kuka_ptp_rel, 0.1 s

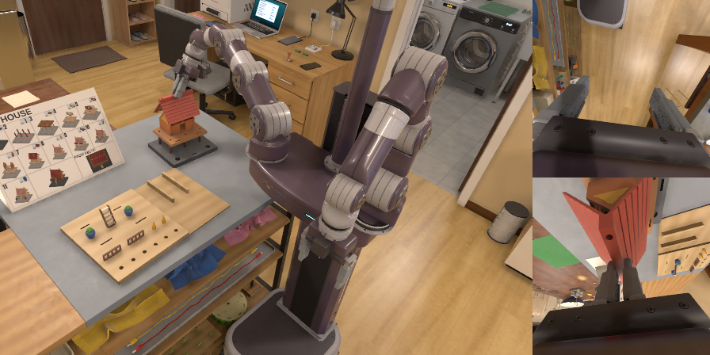R joints 108 64 -3 54 -150 -76 64, -3 -726 236, 50 -2 -87, 4 100 0, 12. L joints 4 -7 16 131 1 39 -5, 300 202 299, 1 0 -100, 0 100 0, 94. Torso joints 835. Base. Camera 867 450 1013, -62 -48 -63, -68 73 11

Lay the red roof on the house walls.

R: PTP_REL {A1 -0.01, A2 0.20, A3 0.10, A4 -0.06, A5 0.03, A6 0.20, A7 -0.11}
R: GRIP(0.2)
L: PTP_REL {A1 -0.08, A2 -0.02, A3 -0.01, A4 0.02, A5 -0.02, A6 0.01, A7 0.09}
